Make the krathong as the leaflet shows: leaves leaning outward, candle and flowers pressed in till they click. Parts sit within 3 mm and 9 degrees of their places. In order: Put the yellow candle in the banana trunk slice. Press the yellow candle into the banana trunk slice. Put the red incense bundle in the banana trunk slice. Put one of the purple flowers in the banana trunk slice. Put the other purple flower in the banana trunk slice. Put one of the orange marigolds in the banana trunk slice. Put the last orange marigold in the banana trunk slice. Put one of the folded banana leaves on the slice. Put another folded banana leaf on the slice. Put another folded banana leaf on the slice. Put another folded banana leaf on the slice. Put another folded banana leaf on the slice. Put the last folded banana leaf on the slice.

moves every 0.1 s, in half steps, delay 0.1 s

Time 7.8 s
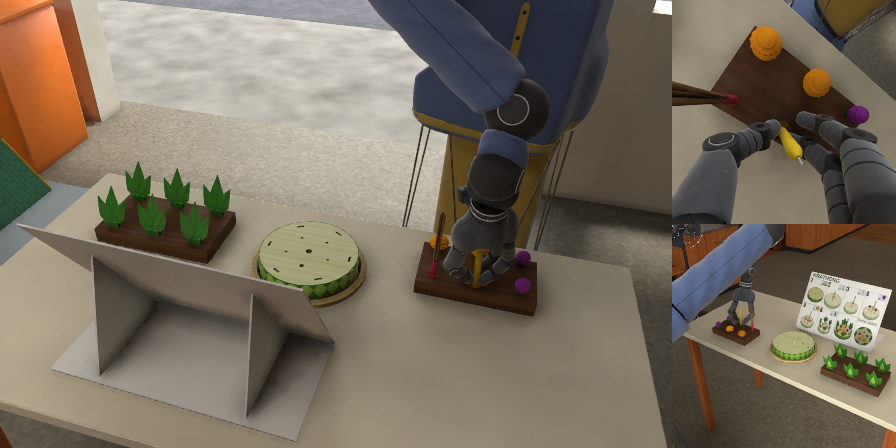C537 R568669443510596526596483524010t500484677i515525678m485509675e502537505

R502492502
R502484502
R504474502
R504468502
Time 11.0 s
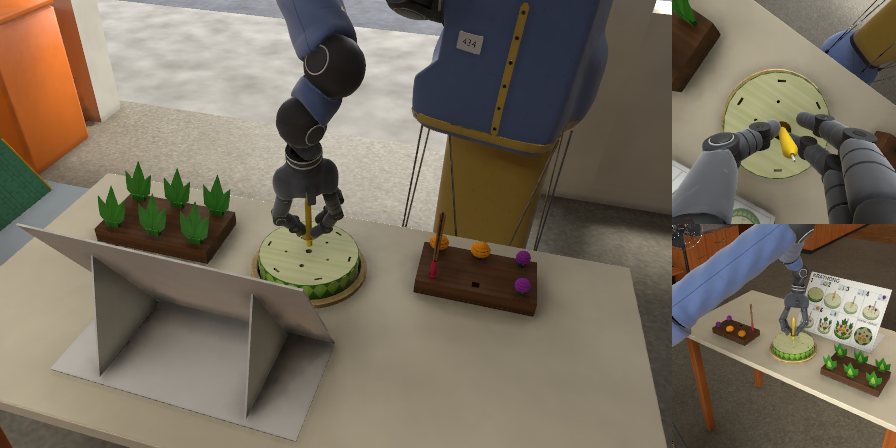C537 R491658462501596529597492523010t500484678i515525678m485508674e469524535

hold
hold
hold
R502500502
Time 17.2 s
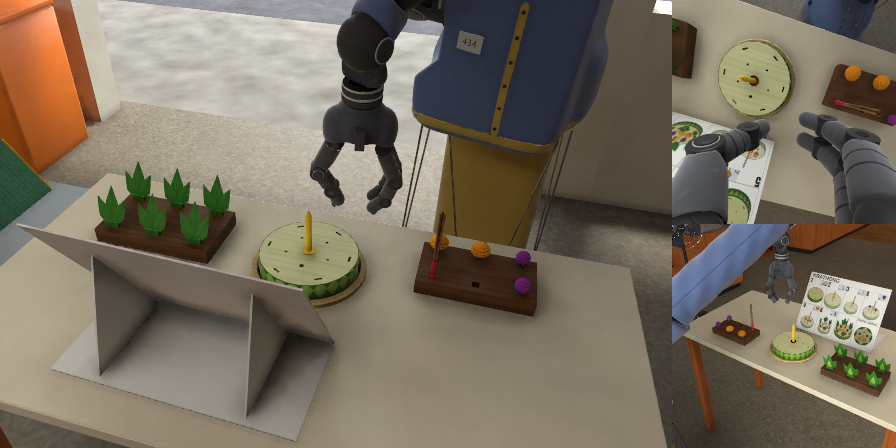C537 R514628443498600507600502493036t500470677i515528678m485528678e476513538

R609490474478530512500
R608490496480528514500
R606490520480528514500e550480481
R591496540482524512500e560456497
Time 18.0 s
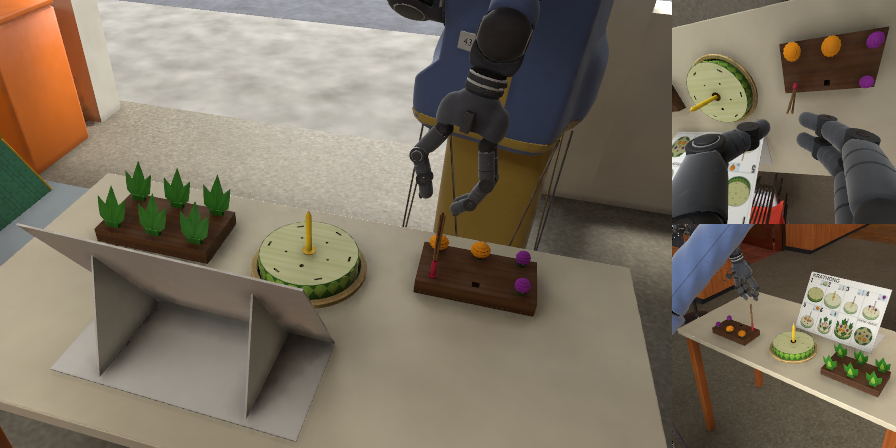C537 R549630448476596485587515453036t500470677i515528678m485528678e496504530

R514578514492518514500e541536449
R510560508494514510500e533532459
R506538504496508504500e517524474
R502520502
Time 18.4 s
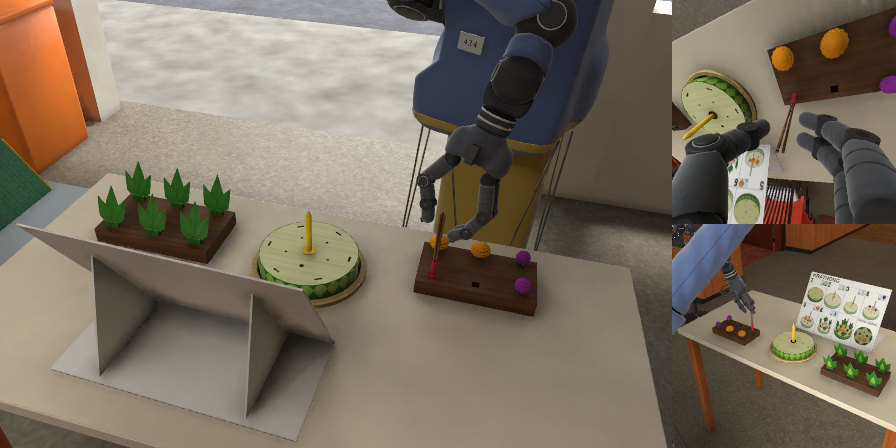C537 R551645450467593484580519443036t500470677i515528678m485528678e505510520

hold
R502500502
R504498502500500502500
hold
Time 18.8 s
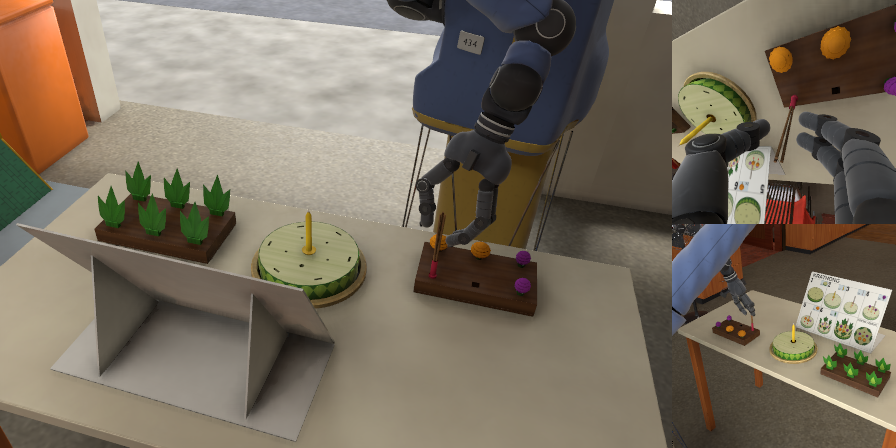C537 R551647450466593484579519441036t500470677i515528678m485528678e505512519

hold
R500506500t500503499i500499500m500499500
R498516500500500502500t500510497i500493498m500493498
R500528500t500503499i500499500m500498500
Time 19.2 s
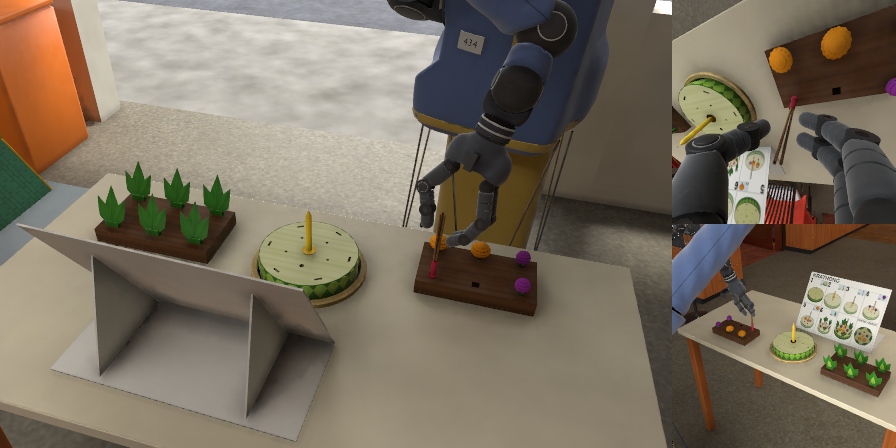C537 R551649450465592484579519441034t500471676i515528678m485528678e506512518

R502536500498500502500t500510497i500493498m500492498
R502542500t500497502i500501501m500501501
R502546500t500503500i500497500m500497500e504530478
R502546502t500494502i500502501m500503501
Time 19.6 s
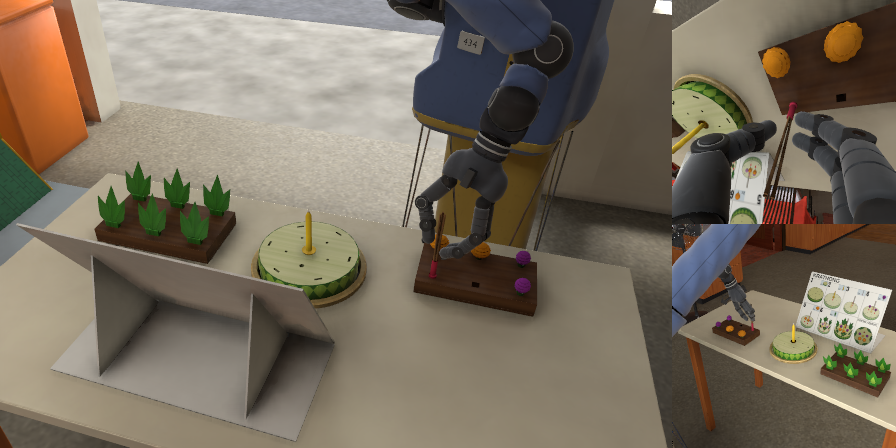C537 R551656450464592483578520441022t500479674i515523676m485522677e507517515

R502538502i500502501
R502528502i500502501
R502520500
R502510500
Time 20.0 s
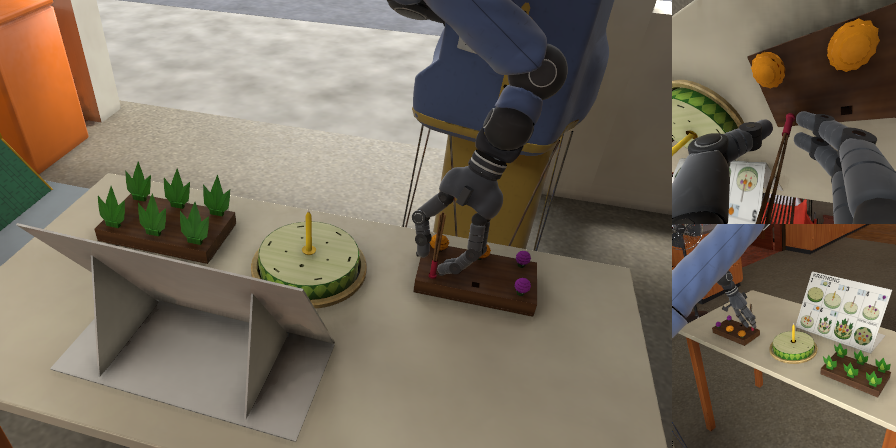C537 R550665450464592484578520441030t500473676i515525678m485525678e507522511

hold
hold
Rt500510500m500489500
Rt500516499m500483495
Rt500517498m500483495
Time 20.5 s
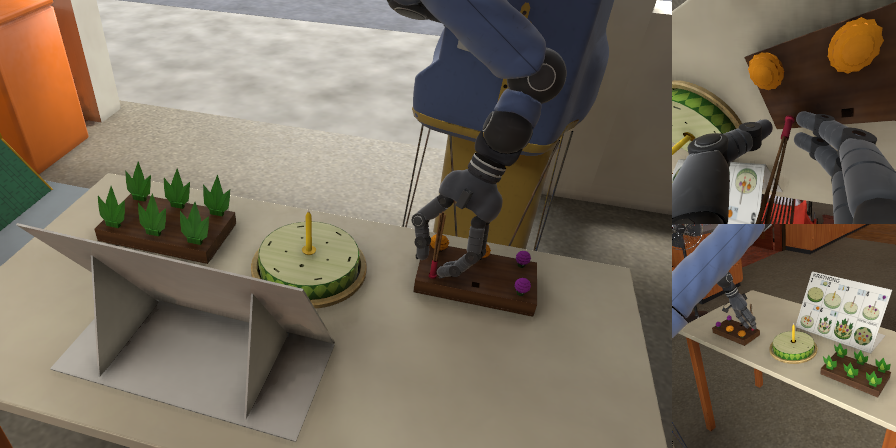C537 R550666450464592483578520441028t500475676i515525678m485524678e507524510

Rt500512498m500483493
Rt500509498m500485494
Rt500513496m500484493
Rt500517494
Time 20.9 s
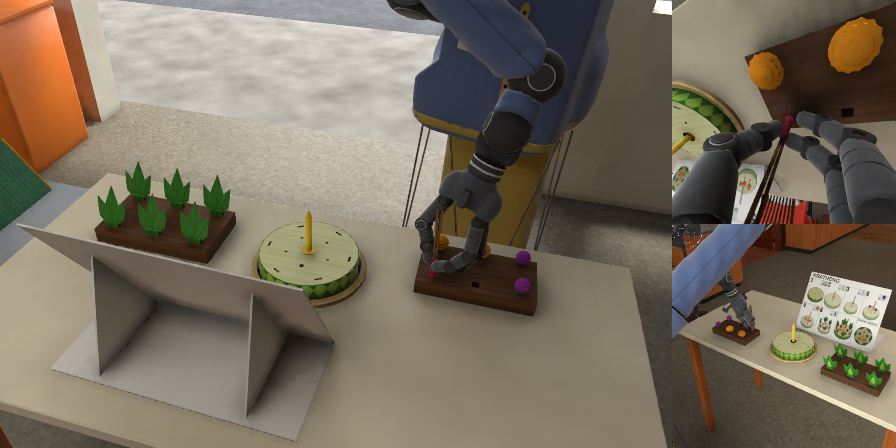C537 R550666450464592483578520441009t500487676i515525678m485511675e507524510

Rt500520492
Rt500522490
Rt500521489
hold
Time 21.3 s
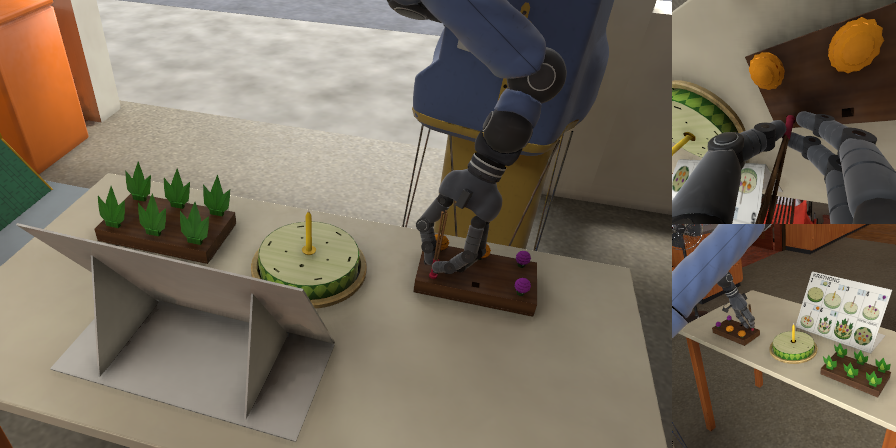C537 R550666450464592483578520441005t500492676i515525678m485514676e507523510

hold
R504492500
R504484502
R502472502
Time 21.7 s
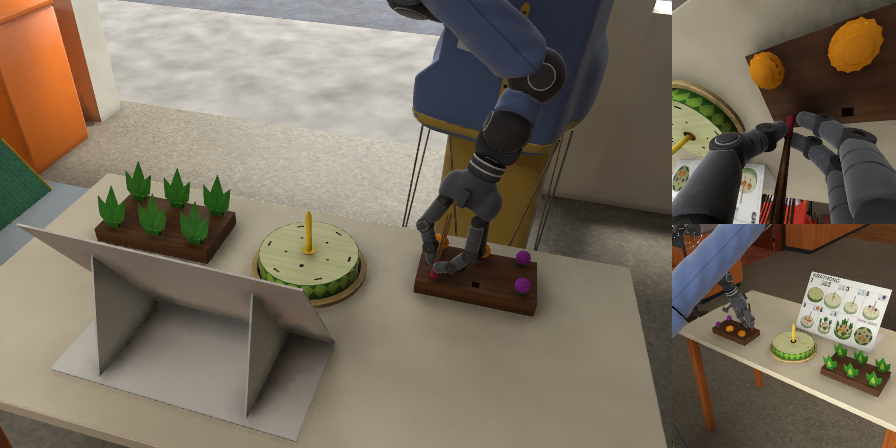C537 R550666450464592483578520441004t500494675i515525678m485515676e507523510

R502466500
R504466500e502480510
R504474502
R504484502
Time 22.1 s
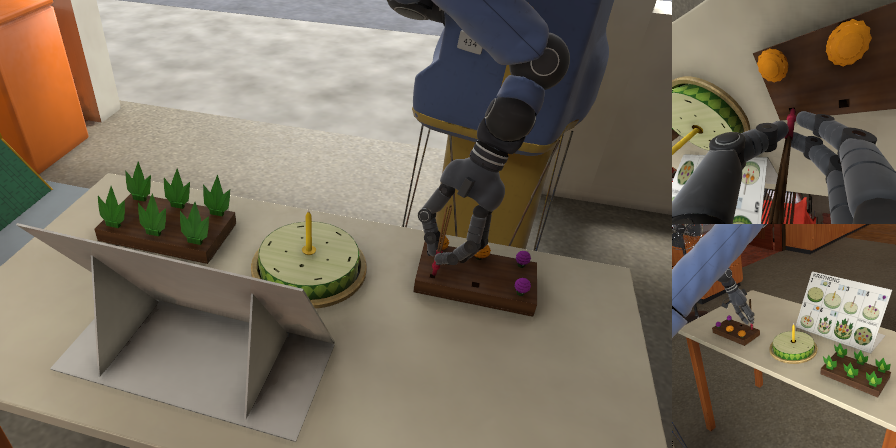C537 R550660450464592483578520441004t500494675i515525678m485516676e507519513

R502494500
hold
hold
R494488496
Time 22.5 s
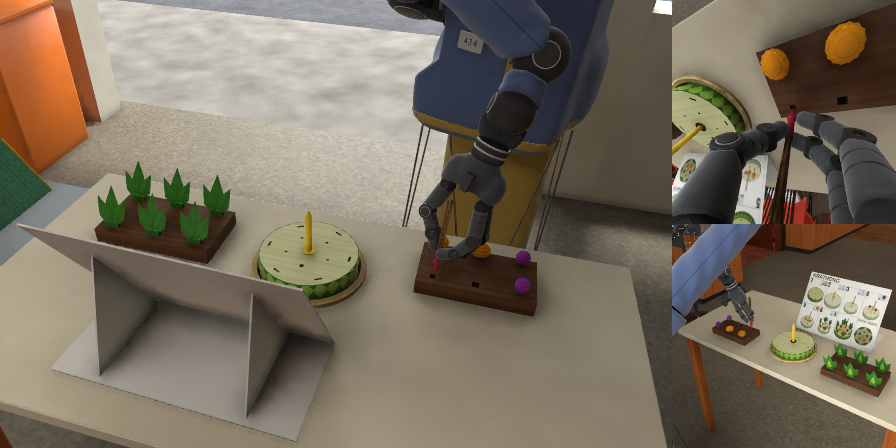C537 R550658450464592483578520441004t500494675i515525678m485516676e507518514

R480478488
R457478477498500500500
R439484467496500500500
R423490460494500500500e458502521
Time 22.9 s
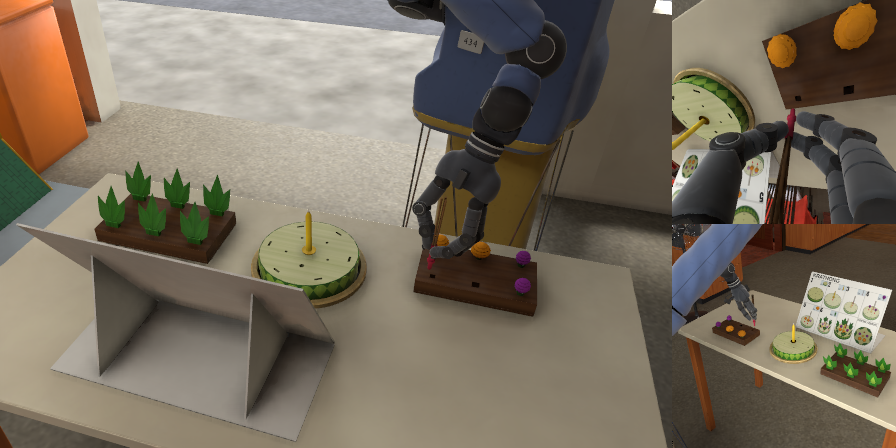C537 R545655447464592483578520441004t500494675i515525678m485516676e503517516

R411492456492500502500
R407492460492500502500
R407494468492500502500
R402494480492498502500e439508533
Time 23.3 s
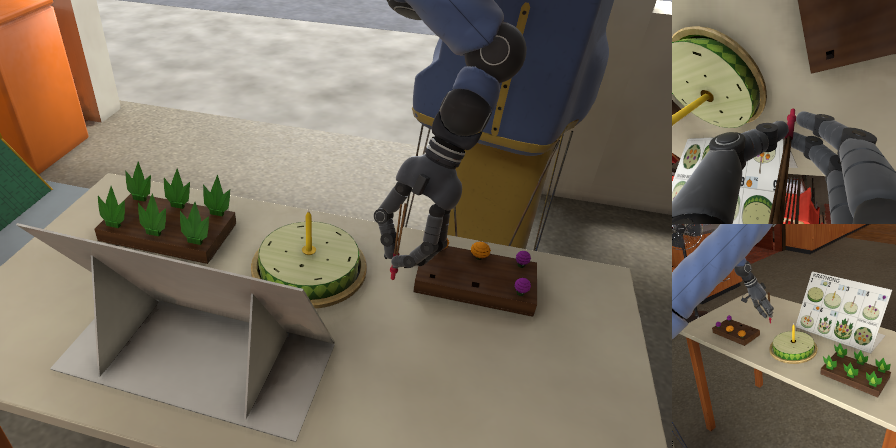C537 R530653439464591480578518440004t500494675i515525678m485516676e493517521

R400494492492498502500e435504541
R402492510492500500500e429502550
R407494528492500500500e421506558
R423496552492500502500e403528562
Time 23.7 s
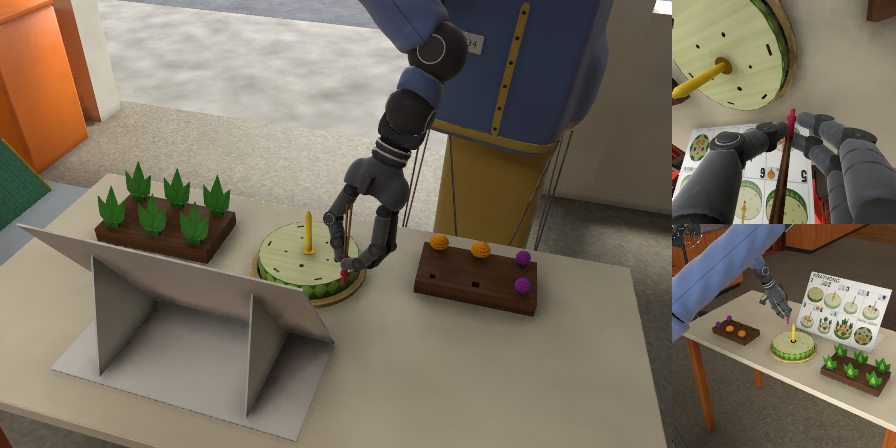C537 R505653436463589474579515440004t500494675i515525678m485516676e480518530

R439498569494500502500e405530566
R457502569494500502500e433516557
R473504559e457506543
R489512538e474510521
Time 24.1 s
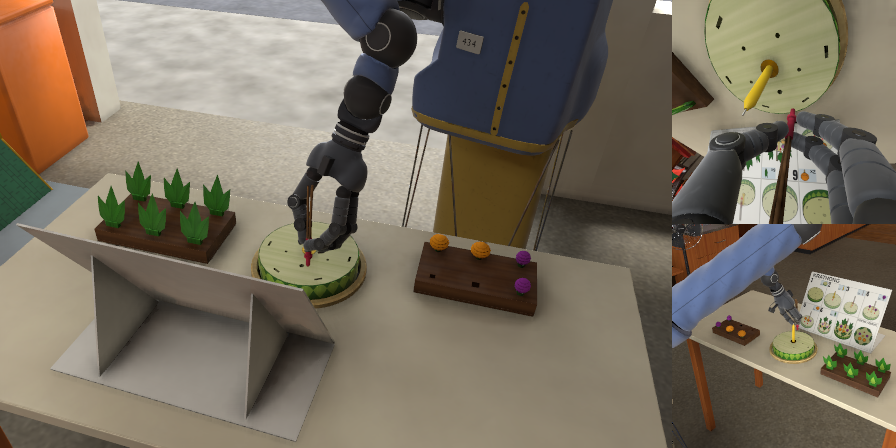C537 R491653449463588469579512440004t500494675i515525678m485516676e462521545

R496516518500502500500e486514504
R500512504
hold
hold
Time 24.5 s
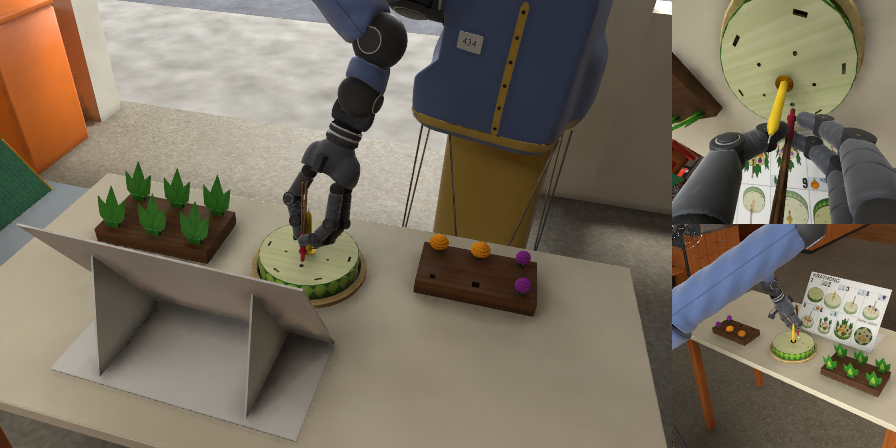C537 R489656454463587469578512439004t500494675i515525678m485516676e459522547

hold
hold
hold
R500500500502500500500
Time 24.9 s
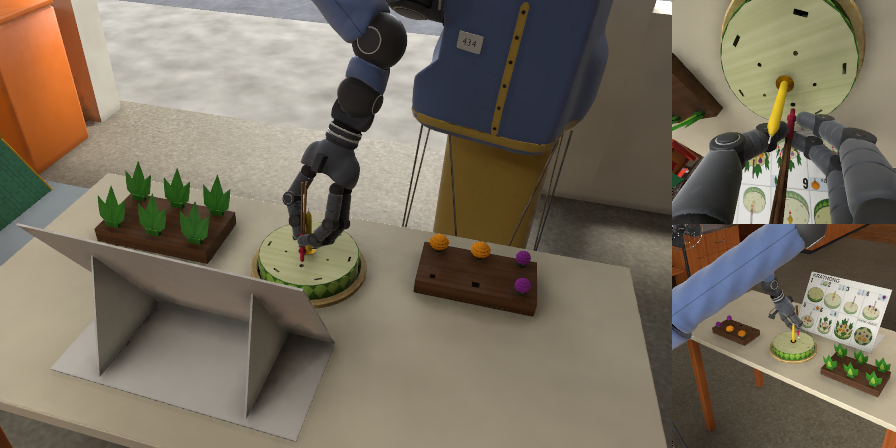C537 R489656454463588469578512439004t500494675i515525678m485516676e459522547

R498504498
R500506498
R502508500
R502512502
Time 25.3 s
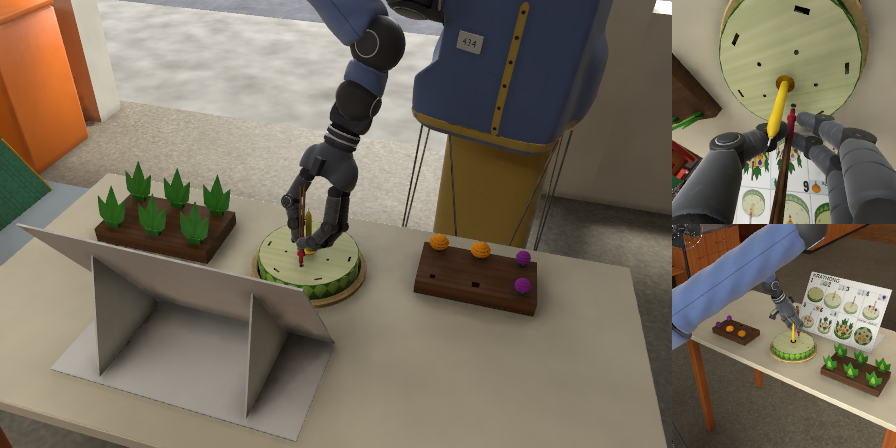C537 R488657454463588470578512439004t500494675i515525678m485516676e459523547

R502516502
R504520502
R504518500
R502518500
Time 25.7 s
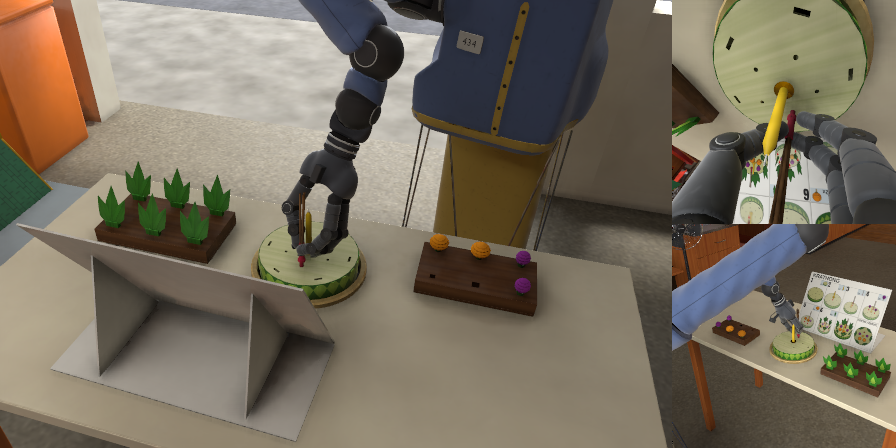C537 R488661454463588470578512439004t500495675i515525678m485516676e458526545

R502516500
hold
R504502502
hold
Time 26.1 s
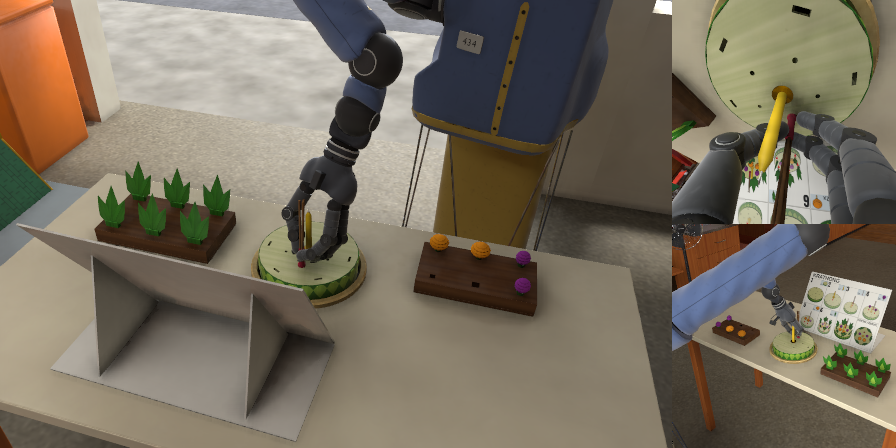C537 R488664454463588470578512439004t500495674i515525678m485516676e458528544

hold
R504500500t500498500m500484494e502500498
R504498500t500499500m500494498
Ri500501500m500501500
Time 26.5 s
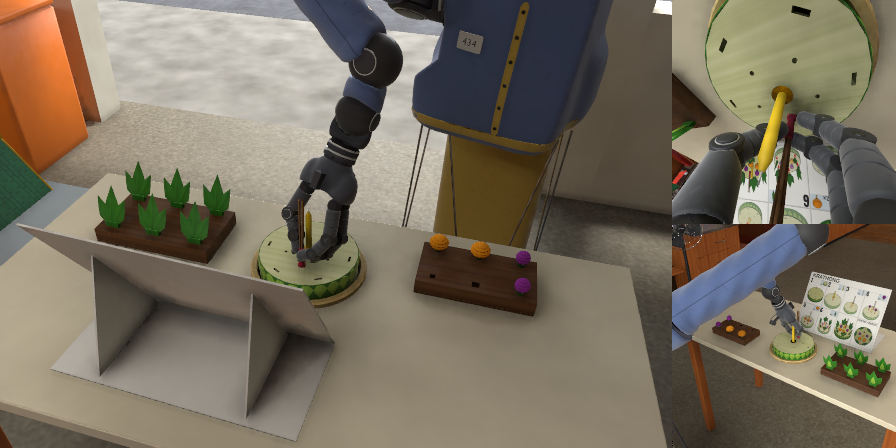C537 R488664454463588470578512439004t500494675i515525678m485516676e458528544

R502498502t500501499i500503500m500504501
Rt500500499i500504500m500505500
Rt500497499i500505500m500504500
Rt500482501i500507500m500511501
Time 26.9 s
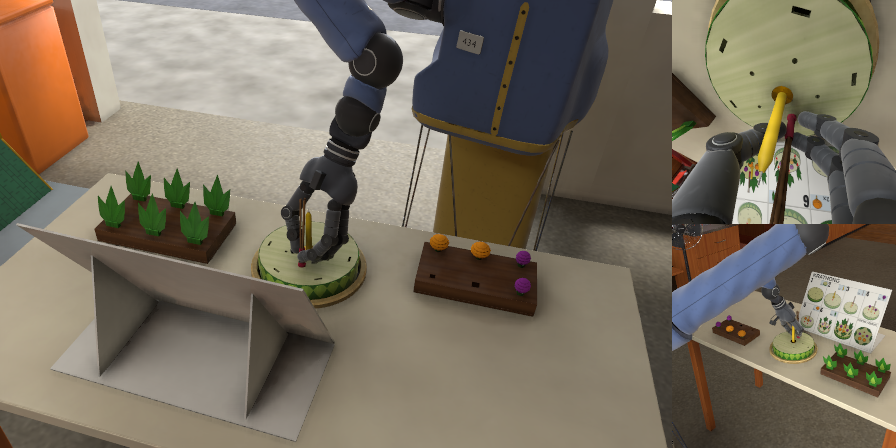C537 R488664454463588470578512439010t500491675i515528678m485519677e458527544

Ri500503500m500509501
Rt500486502i500499500m500505501
Ri500496500m500499501
Ri500494500
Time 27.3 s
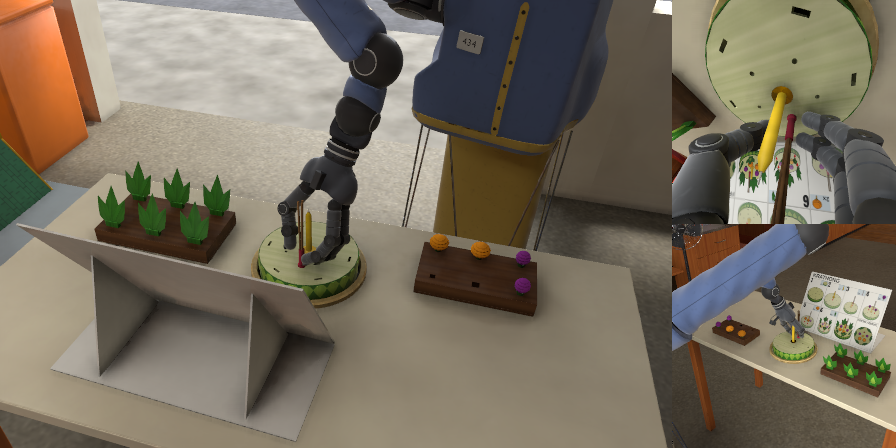C537 R488664454463588470578512439033t500474676i515531678m485527678e458527544

Ri500495500
hold
hold
hold
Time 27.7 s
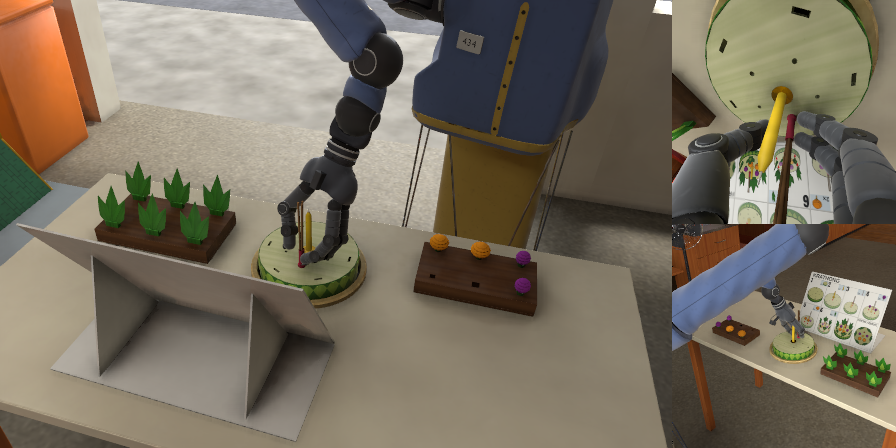C537 R488664454463588470578512439030t500473676i515526678m485525678e458527544

hold
hold
hold
hold
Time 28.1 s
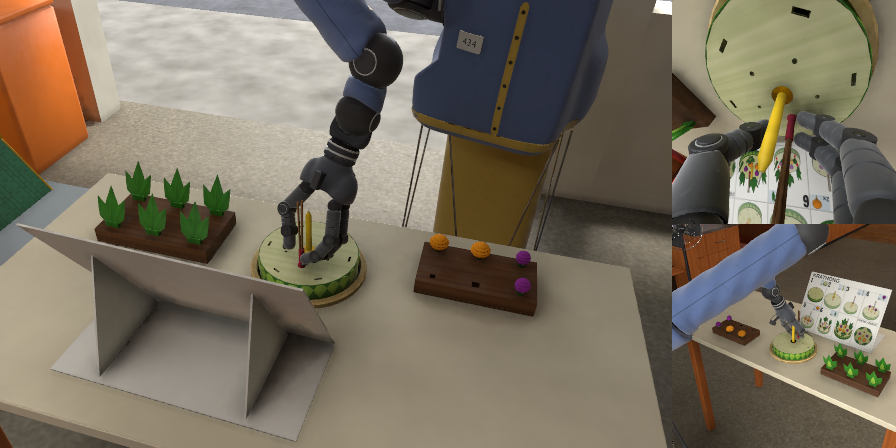C537 R488664454463588470578512439030t500473676i515526678m485525678e458527544

hold
R502482500
R502464500
R504444502
R504432502e505464526
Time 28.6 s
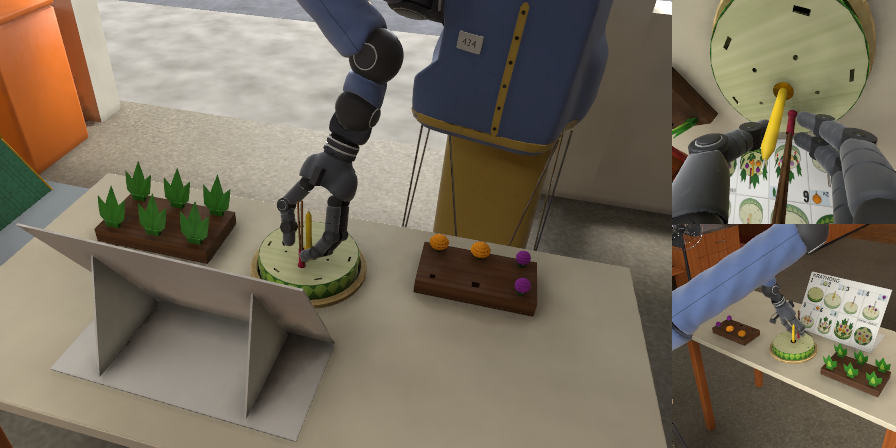C537 R488660454463588470578512439030t500473676i515526678m485525678e458525545

R502426502e507460528
R504426498e507464526
R512442498
R524462495502500498500
